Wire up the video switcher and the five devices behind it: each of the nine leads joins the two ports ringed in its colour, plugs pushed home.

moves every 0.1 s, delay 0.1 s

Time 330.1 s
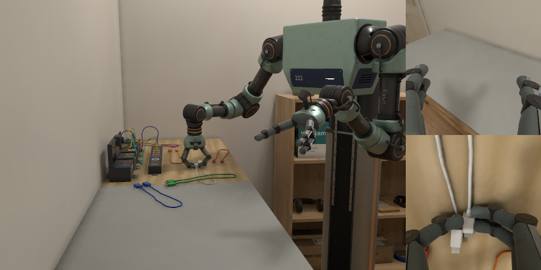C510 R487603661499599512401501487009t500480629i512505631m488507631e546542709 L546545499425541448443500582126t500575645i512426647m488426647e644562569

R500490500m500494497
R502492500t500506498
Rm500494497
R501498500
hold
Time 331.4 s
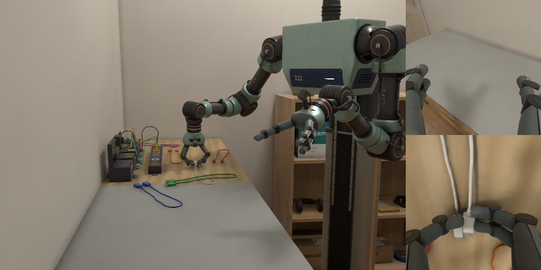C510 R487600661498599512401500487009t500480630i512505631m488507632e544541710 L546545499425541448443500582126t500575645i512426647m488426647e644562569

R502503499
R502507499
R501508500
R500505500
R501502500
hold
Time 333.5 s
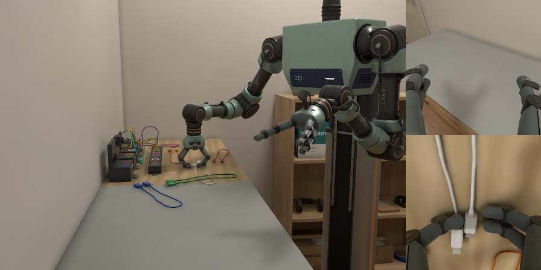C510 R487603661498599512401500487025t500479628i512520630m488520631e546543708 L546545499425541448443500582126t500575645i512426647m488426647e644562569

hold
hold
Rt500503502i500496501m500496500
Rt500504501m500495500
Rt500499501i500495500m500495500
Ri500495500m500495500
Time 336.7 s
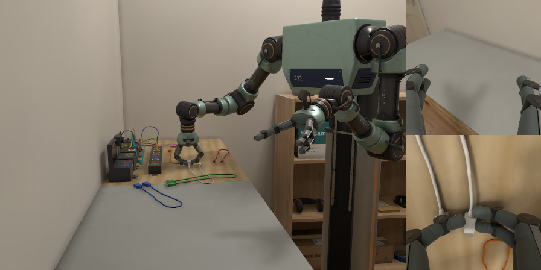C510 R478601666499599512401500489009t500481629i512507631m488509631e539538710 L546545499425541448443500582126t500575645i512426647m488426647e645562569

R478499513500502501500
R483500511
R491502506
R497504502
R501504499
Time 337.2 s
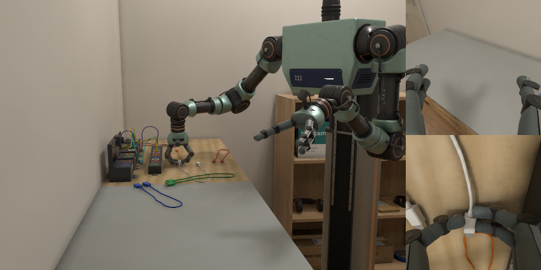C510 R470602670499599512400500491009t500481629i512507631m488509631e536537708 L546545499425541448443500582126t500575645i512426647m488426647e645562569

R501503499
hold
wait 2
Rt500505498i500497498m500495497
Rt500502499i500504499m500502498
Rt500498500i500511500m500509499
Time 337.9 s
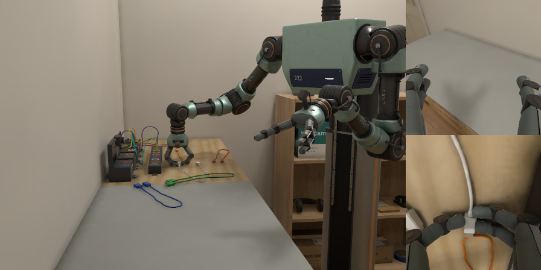C510 R470603670499599512400500491009t500481629i512507631m488509631e536538707 L546545499425541448443500582126t500575645i512426647m488426647e645562569

Rt500497500i500513500m500511499
Rt500496501m500510500
Rt500498500m500506500
Rm500502500
hold
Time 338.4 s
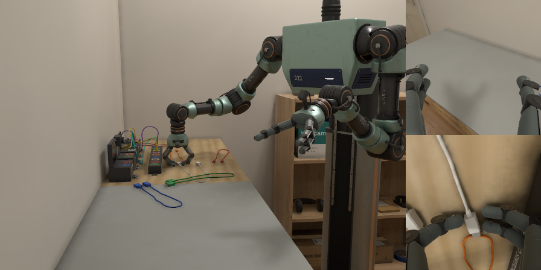C510 R470603670499599512400500491026t500478629i512520631m488521630e536538707 L546545499425541448443500582126t500575645i512426647m488426647e645562569

R502498500
R502497500
R501493500
R501488500
R501484503
R500484509
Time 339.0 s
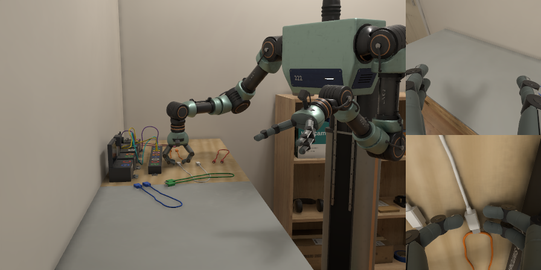C510 R470600670499599512400500491026t500478629i512521631m488521630e535535710 L546545499425541448443500582126t500575645i512426647m488426647e645562569

R500487511
hold
hold
hold
hold
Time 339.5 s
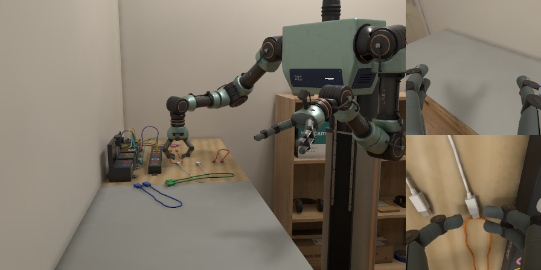C510 R470596673499599512400500491026t500478629i512521631m488521630e534531714 L546545499425541448443500582126t500575645i512426647m488426647e645562569

R502502498500494500500
R503506496500488500500
R504508494500485500500
R503508494500487500500
R502509496500492500500
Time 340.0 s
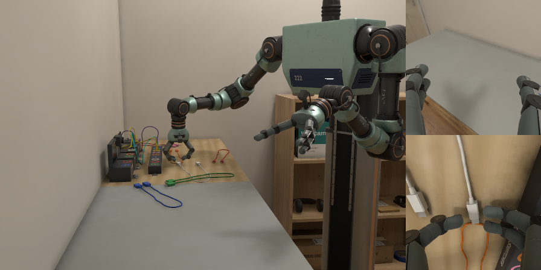C510 R471599671497599512403500475026t500478629i512521631m488521630e536534712 L546545499425541448443500582126t500575645i512426647m488426647e645562569

R502510498
R501508500500499500500
R501506500
R501503500
R501501500
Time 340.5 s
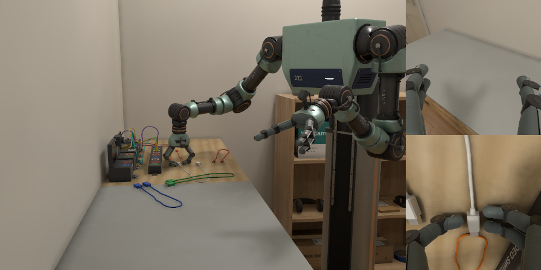C510 R471603671497599511405500470026t500478629i512520630m488521630e537537710 L546545499425541448443500582126t500575645i512426647m488426647e645562569

R502501500
hold
Ri500501502
hold
Rt500505500i500498502m500496500
Ri500497501m500495500
Ri500496501
Rt500503500i500496501m500495500
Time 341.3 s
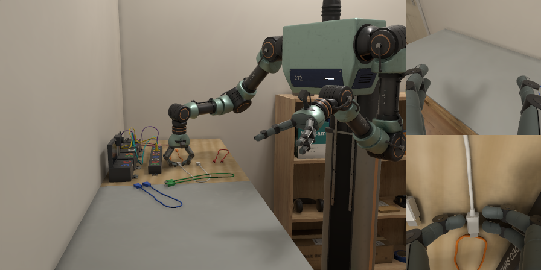C510 R471604671496599511405500470019t500482629i512518629m488517630e537537710 L546545499425541448443500582126t500575645i512426647m488426647e645562569

Ri500496501m500495500
Rt500503500i500497501m500495500
Rt500498500i500497501m500501500
Ri500497501m500501500
Ri500496501
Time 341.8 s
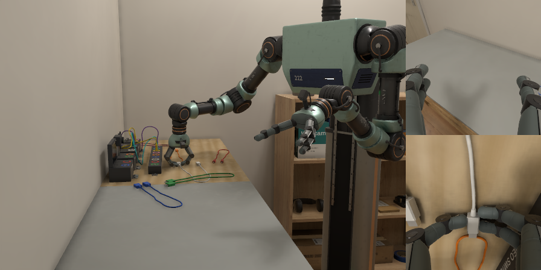C510 R471604671496599511405500470014t500483629i512513629m488514631e537537710 L546545499425541448443500582126t500575645i512426647m488426647e645562569

hold
Rt500502500i500501501m500499500
Rt500505499i500501500m500497499
Rt500506498i500499499m500496498
R501498501
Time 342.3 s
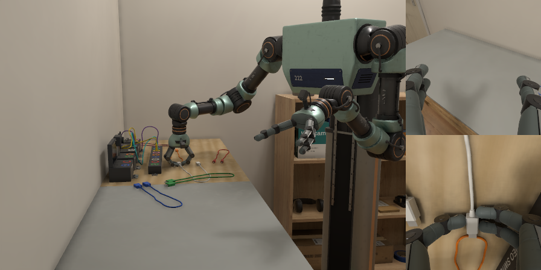C510 R471604671497599511405500470012t500484629i512512629m488514631e538537710 L546545499425541448443500582126t500575645i512426647m488426647e645562569

R501494501i500497499m500496498
R501490500i500497500
R501488500
R502491500t500504499
Rt500504498
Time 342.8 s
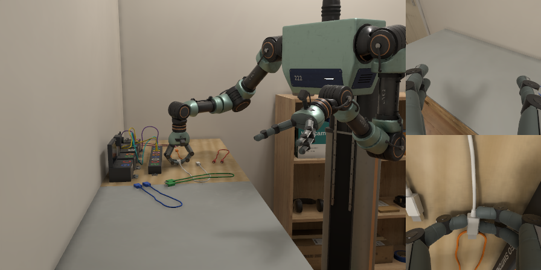C510 R471600671497599511405500470010t500485629i512511630m488513630e536535711 L546545499425541448443500582126t500575645i512426647m488426647e645562569

Rt500503499i500498499m500497499
hold
R501498500501499500500t500504498i500497499m500496499
R501495500502496501500t500509495i500493497m500492496
R501491500504491502500t500514491i500489494m500488493
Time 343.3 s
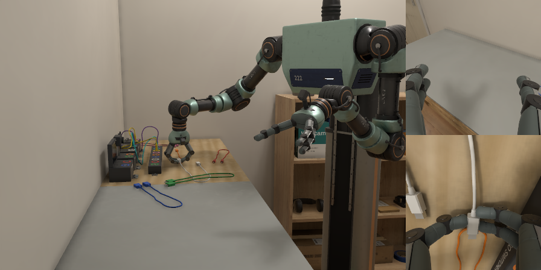C510 R471600671497599512405501469010t500485629i512511630m488513631e536535711 L546545499425541448443500582126t500575645i512426647m488426647e645562569

R501487501507485503500t500515491i500489494m500487493
R501483502509479503500i500489494
R501479503512474503500
R500476505515471504500t500515491m500486493
R499476506517470504500
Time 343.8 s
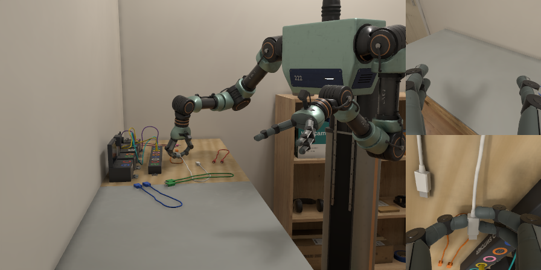C510 R470592672485596525422504438008t500486629i512510629m488513630e537534713 L546545499425541448443500582126t500575645i512426647m488426647e645562569

R497477507517470503500
R496479508518470503500
R494480510520470503500
R493482510521472503500t500516489i500488493m500485492
R492482510521472502500
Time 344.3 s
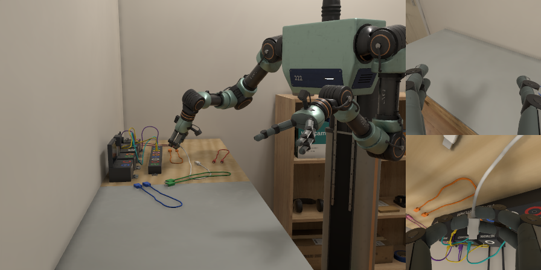C510 R467580677461583540464527411008t500486629i512510630m488513630e540533715 L546545499425541448443500582126t500575645i512426647m488426647e645562569

R491485510522473501500i500487493
R488486511524473501500t500517489m500484492
R486488511525474501500t500517488m500484491
R485489510525475501500t500518488i500486492
R484490509526476501500m500483491
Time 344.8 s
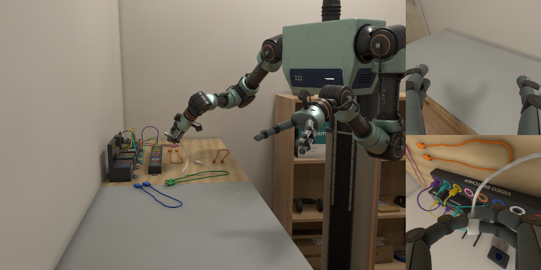C510 R460573683438564547505562422008t500486629i512509630m488513631e544531719 L546545499425541448443500582126t500575645i512426647m488426647e645562569

R483491509527477501500t500519487m500483490
R482494509528478501500i500485491
R481495508528479501500
R481496507528479500500t500520485i500484490m500481489
R480496506529480500500t500521485
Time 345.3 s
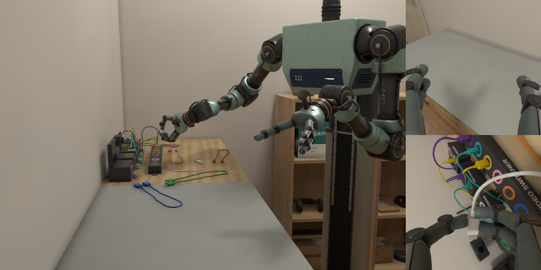C510 R449569687419540543528591468008t500486629i512509630m488513631e547530721 L546545499425541448443500582126t500575645i512426647m488426647e644562569

R479497505530481501500
R479499504530482501500
R479500504531482500500
R479500504531482500500
R479501503531483500500
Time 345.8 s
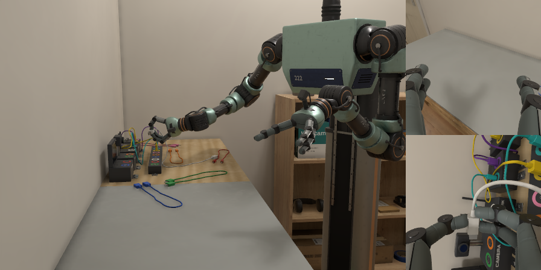C510 R437569689406519530528591531007t500487629i512509630m488513631e548531721 L546545499425541448443500582126t500575645i512426647m488426647e644562569

R480503503531484500500
R480504502531485500500
R481505502531485500500
R481506501532486500500
R483507501532487500500
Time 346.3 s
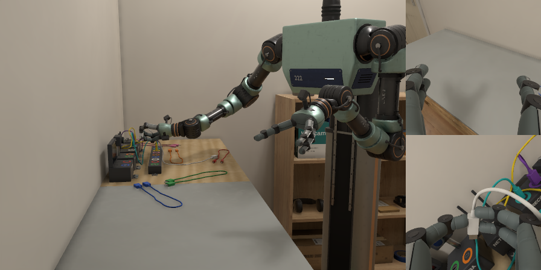C510 R425571690401508509512557581007t500487629i512509630m488513631e546533719 L546545499425541448443500582126t500575645i512426647m488426647e644562569

R484508501532488500500
R485509501533489500500
R488508500528492500500
R491507499524493500500
R494505499518495501500
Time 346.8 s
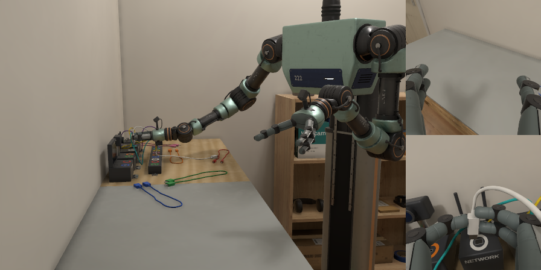C510 R417576690400507495495505600007t500487629i512509630m488513631e543536714 L546545499425541448443500582126t500575645i512426647m488426647e645562569

R497504499512497501500
R499501499506499500500
R501499500
hold
hold
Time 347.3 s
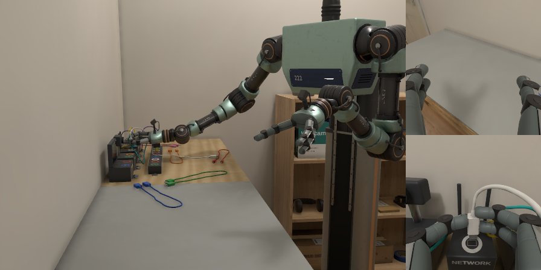C510 R415578690401508492491489599007t500487629i512509630m488513631e542537713 L546545499425541448443500582126t500575645i512426647m488426647e645562569

R501498500
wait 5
R502501499499501500500
R502504499497502500500
R502504499
R502502500
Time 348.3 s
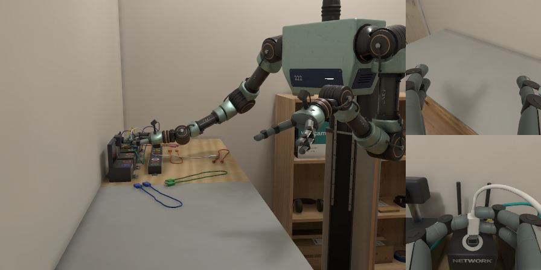C510 R416580689401508494493492599007t500487629i512509630m488513631e542538711 L546545499425541448443500582126t500575645i512426647m488426647e645562569

R501501500
R500501500
R500502500
R501503500
hold
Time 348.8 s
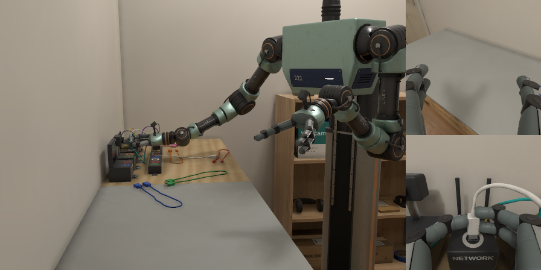C510 R415581690401508494493492599007t500487629i512509630m488513631e542539710 L546545499425541448443500582126t500575645i512426647m488426647e645562569

hold
hold
R501502500
R502503500
R502505500
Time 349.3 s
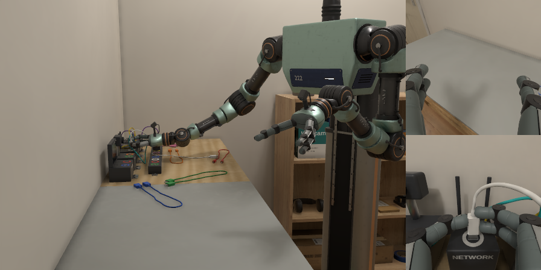C510 R415582689401508494493492599007t500487629i512509630m488513631e542540709 L546545499425541448443500582126t500575645i512426647m488426647e644562569

R502506500500500500500
R501507500
R502507500
R502508501
R501509501
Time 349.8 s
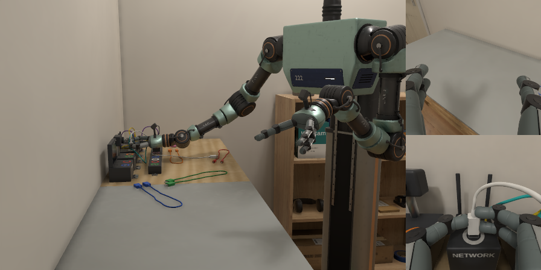C510 R415583689400507494493492599007t500487629i512509630m488513631e541541708 L546545499425541448443500582126t500575645i512426647m488426647e644562569

R501509500
hold
hold
R502510500
R502512500
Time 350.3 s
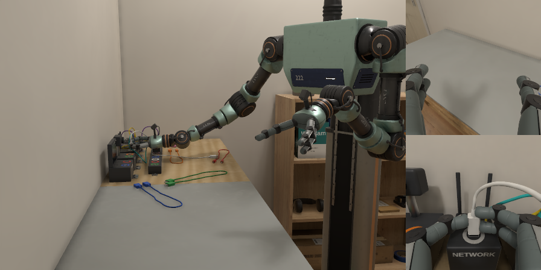C510 R415583689400507494493492599007t500487629i512509630m488513631e541541707 L547545499425541448443500582126t500575645i512426647m488426647e645562569

R501513500
R501513500
hold
hold
hold
R501504500
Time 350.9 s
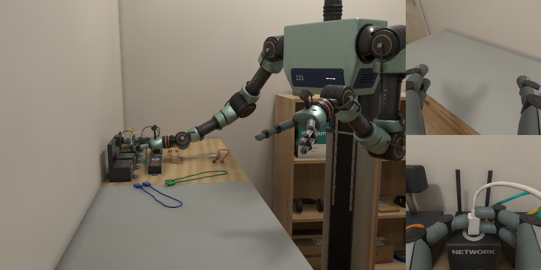C510 R415584689400506494493492599007t500487629i512510630m488513631e541542706 L547545499425541448443500582126t500575645i512426647m488426647e644562569

R501499500
R501497500
R501496499
R501496499
hold
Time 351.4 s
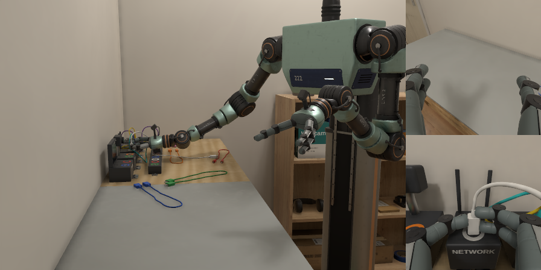C510 R415584689401508494493492599007t500487629i512509629m488513631e542541708 L546545499425541448442500582126t500575645i512426647m488426647e644563569

hold
Rt500518487i500486492m500482490
R501497499t500509493i500495496m500491494
Rt500497499i500506500m500502499
R502497499t500493501i500509501m500506500
R506497500t500493501i500510501m500506500
R511497501t500494501i500506501m500505500
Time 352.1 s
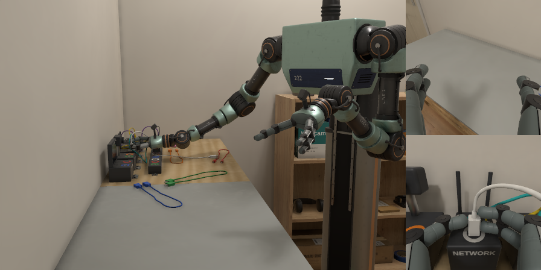C510 R416583689400508494493492599019t500481630i512517630m488518631e542540709 L546545499425541448443500582126t500575645i512426647m488426647e645562569

R516495502t500498500m500502500
R522492502
R529491502
R534491502m500499500
R538490502
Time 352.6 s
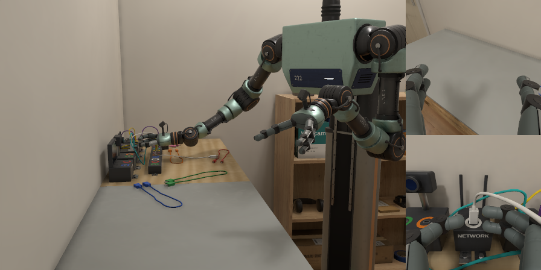C510 R428580690401508494493492599023t500479630i512519630m488520631e549533720 L546545499425541448443500582126t500575645i512426647m488426647e645562569

R538489502499500501500i500499500
R528491501495502501500
R516494500491504500500
R510494499485507500500
R512493499479509501500
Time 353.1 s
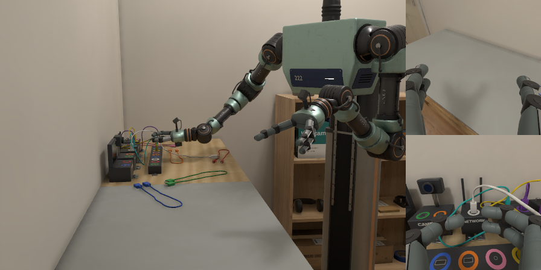C510 R440577691400508498498505600022t500479630i512518630m488519631e553525727 L546545499425541448443500582126t500575645i512426647m488426647e644562569

R514492498473512501500i500501500
R515491498471514501500
R515493499469515501500
R514495499469515501500
R513496498469515502500
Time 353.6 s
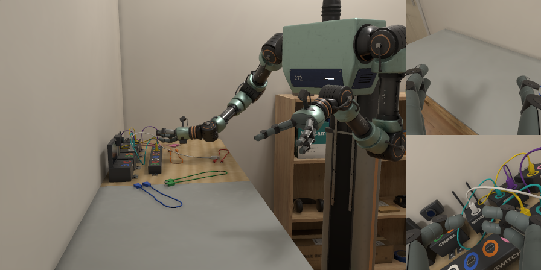C510 R448574691402511518521555581023t500479630i512519630m488519631e556528726 L546545499425541448443500582126t500575645i512426647m488426647e644562569

R512496498469516502500
R511497499469516502500
R511498499469516503500
R511500499470517504500
R510500499470518504500
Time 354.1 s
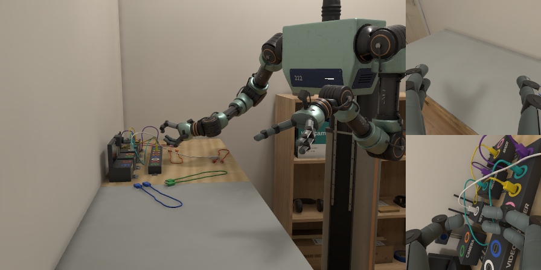C510 R453573691410522537534589530023t500479630i512519630m488519631e557532723 L546545499425541448443500582126t500575645i512426647m488426647e644562569

R509500498471518505500
R509501498471519506500
R509502499472519507500
R509502499471520508500
R509502499472521509500
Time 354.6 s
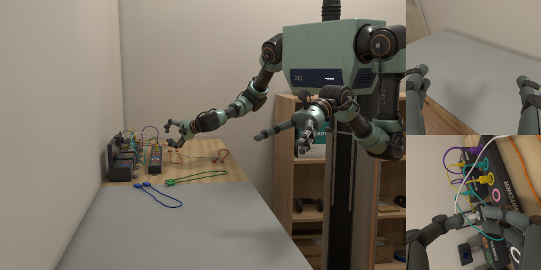C510 R458575690422536551523592470023t500479630i512519630m488519631e556537719 L546545499425541448443500582126t500575645i512426647m488426647e644562569

R508502499473521510500
R508502499475521511500
R508503499476521513500
R508503499476521515500
R508503499477521517500
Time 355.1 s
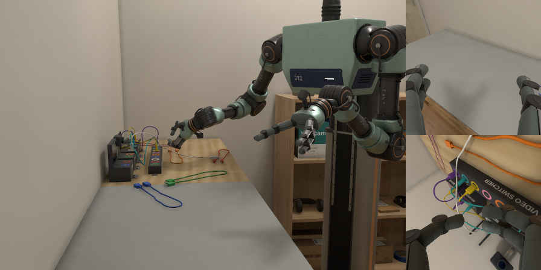C510 R462577690434546559485569429023t500479630i512519630m488519631e554541714 L546545499425541448443500582126t500575645i512426647m488426647e644562569

R508503499478520519500
R508503499479519521500
R507501499483515520500
R506499500488512518500
R504498501492508514500
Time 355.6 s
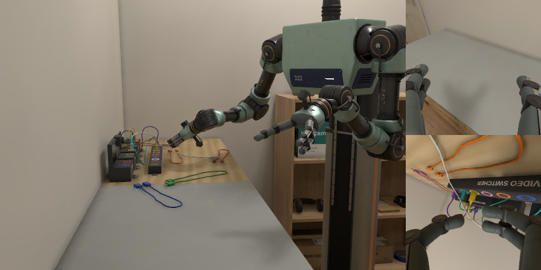C510 R465579690436544563445530423023t500479630i512519630m488519631e558546709 L546545499425541448443500582126t500575645i512426647m488426647e644562569

R503498501495505510500
R502498501498502505500
R501499500499501502500
R501499500
hold
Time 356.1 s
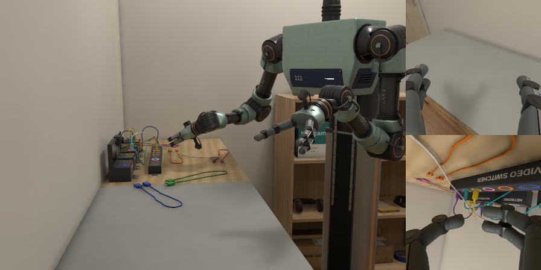C510 R465578690435542564438521424023t500479630i512519630m488519631e559547708 L546545499425541448443500582126t500575645i512426647m488426647e644562569

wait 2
B499497498
B495487491
B489472482
B483458473
B479449467
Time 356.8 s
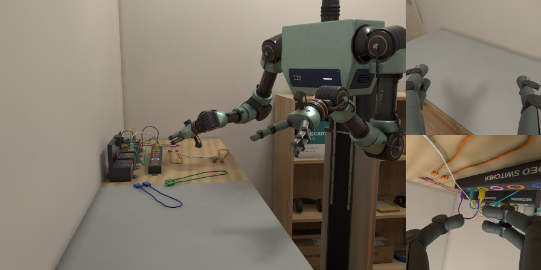C510 R467578701438541567436522427023t500479630i512519630m488519631e561547722 L540546508424542451446499584126t500575645i512426647m488426647e640562578

B477445464
B478446465
B481451468
B485461474
B489473482
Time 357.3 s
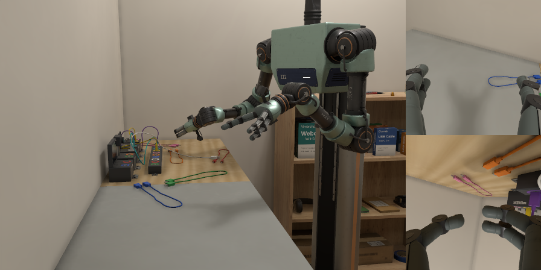C510 R471579751446542573427521435023t500479630i512519630m488519631e567547756 L521544550418541460456500590126t500575645i512426647m488426647e628562604

B495489492
hold
hold
hold
hold
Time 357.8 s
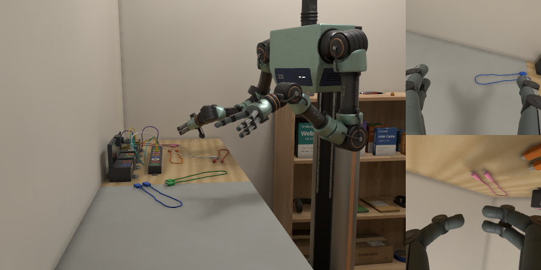C510 R473578757448541575426521436023t500479630i512519630m488519631e569547759 L518545555417541462458500591126t500575645i512426647m488426647e628562607

hold
hold
hold
hold
hold
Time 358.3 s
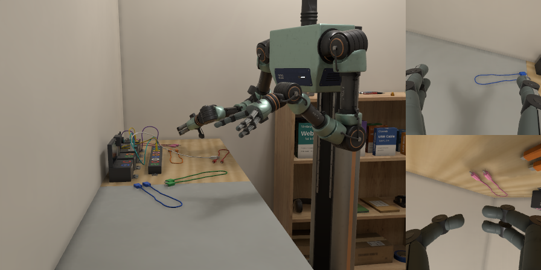C510 R473578759448542575426521436023t500479630i512519630m488519631e569547760 L518545557417541462458500591126t500575645i512426647m488426647e627562607

hold
R502497499496503501500t500501500i500499500m500499500
R503493496491506501500t500504498i500497499m500497499
R504488494486510502500t500502500i500499500m500499500
R505485493482514503500
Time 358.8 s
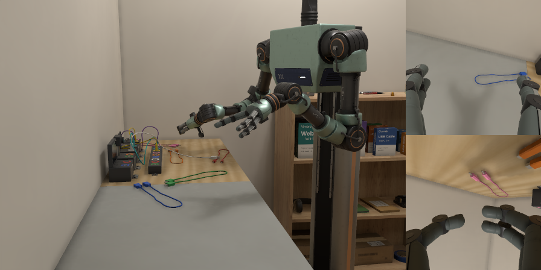C510 R474577757452547574422515439019t500481629i512518630m488517630e565545762 L518545556417541462458500591126t500575645i512426647m488426647e627562607

R504482494479519506500t500499501
R504482497478524507500
R501485501479527508500
R498489504481529509500
R496494507483531509500
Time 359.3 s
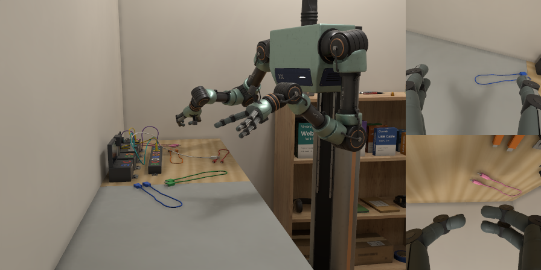C510 R475570756472569567404487474020t500481630i512518630m488517630e549532770 L518545556417541462458500591126t500575645i512426647m488426647e627562607

R494498510484532509500
R493501512486532509500
R493503513487532509500
R493505514488532508500
R492507515488533508500
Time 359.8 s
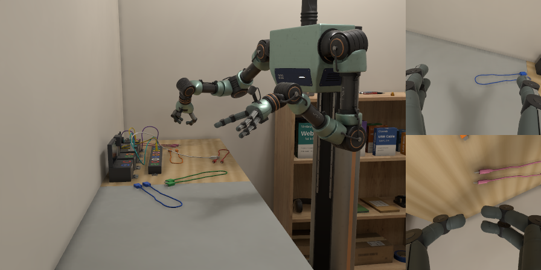C510 R472571762496583556410472535020t500481630i512518630m488517630e540523773 L518545556417541462458500591126t500575645i512426647m488426647e627562607

R491510515488533508500
R491512515489533509500
R492514514489533508500
R493515515489534508500
R493517515489533508500
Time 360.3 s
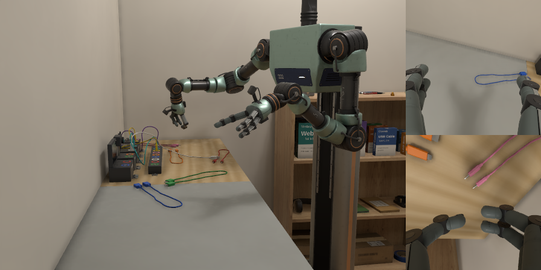C510 R467578769512593534452475584020t500481630i512518630m488517630e536519773 L518545556417541462458500591126t500575645i512426647m488426647e628562607

R493519514489533508500
R495522512489533507500
R496524510490533507500
R497523508491529506500
R498520506492523505500
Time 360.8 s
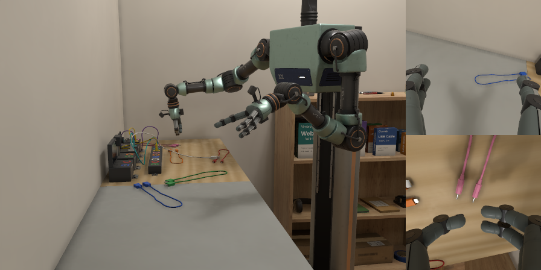C510 R464590775512599507511491599020t500481630i512518630m488517630e535519773 L518545556417541462458500591126t500575645i512426647m488426647e628562607

R499515503494517504500
R501510502496512502500
R501504501498506501500
hold
R501499499
